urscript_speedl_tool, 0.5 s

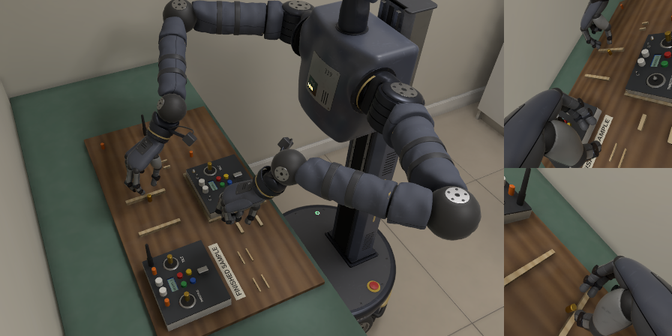R -270 946 913, -4 100 -3, -75 -5 -66, 25, tips 15 27 124, 24 67 125, 6 67 125, -10 40 66, -22 39 60. L -21 880 746, 0 100 0, 98 0 -18, 23, tips 15 -28 125, 23 -66 126, 7 -66 125, -10 -40 66, -22 -39 60. Base. Camera 1018, 1 69 72, 100 -1 0

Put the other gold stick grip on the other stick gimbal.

speedl(in_tool([-0.001, -0.002, 0.053, 0.00, 0.00, 0.00]), a=5) # right
rq_move(188) # right
set_thumb([0.000, 0.000, 0.000]) # right
set_index([0.000, 0.000, 0.000]) # right
set_middle([0.000, 0.000, 0.000]) # right
set_ring([0.000, 0.000, 0.000]) # right
set_little([0.000, 0.000, 0.000]) # right
speedl(in_tool([0.000, 0.000, 0.000, 0.00, 0.00, 0.00]), a=5) # left
rq_move(195) # left
set_thumb([0.000, 0.000, 0.000]) # left
set_index([0.000, 0.000, 0.000]) # left
set_middle([0.000, 0.000, 0.000]) # left
set_ring([0.000, 0.000, 0.000]) # left
set_little([0.000, 0.000, 0.000]) # left
set_base([0.000, 0.000, 0.000])
